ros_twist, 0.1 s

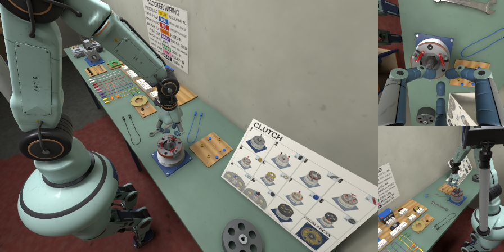R 354 -90 168, 2 3 -100, 93 -37 1, 21, tips 0 -19 132, 16 9 132, -16 9 132. Base. Camera 109 -535 736, 41 55 -73, 79 -61 -2

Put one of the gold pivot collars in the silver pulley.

twist: {linear: {x: 0.191, y: -0.078, z: -0.092}, angular: {x: -0.04, y: 0.09, z: 0.08}}
gripper: {position: 0.021}
thumb: {thumb_x: 0.000, thumb_y: 0.000, thumb_z: 0.000}
index: {index_x: 0.000, index_y: 0.000, index_z: 0.000}
middle: {middle_x: 0.000, middle_y: 0.000, middle_z: 0.000}
cmd_vel: {linear: {x: 0.000, y: 0.000}, angular: {z: 0.00}}
